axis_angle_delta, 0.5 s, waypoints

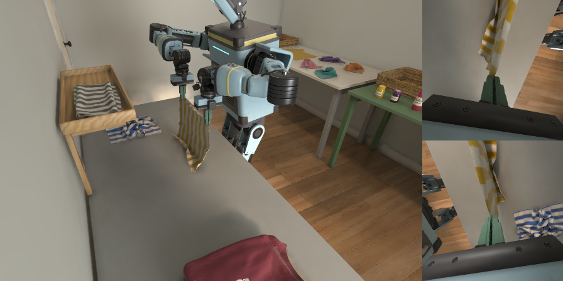R 307 -35 1058, 3 0 -100, 100 2 3, 2. L 306 269 1062, 4 -1 -100, -100 -1 -4, 3. Base. Camera 715 1145 1611, -36 -75 -56, -90 44 0

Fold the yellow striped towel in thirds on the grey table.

right position: -3.8 -0.1 6.2; rotation: -0.57 -0.77 -0.28 0.8; gripper: 0.0
left position: -3.9 0.1 6.2; rotation: 0.87 -0.50 0.06 0.5; gripper: 0.0
base: 0.0 0.0 0.0
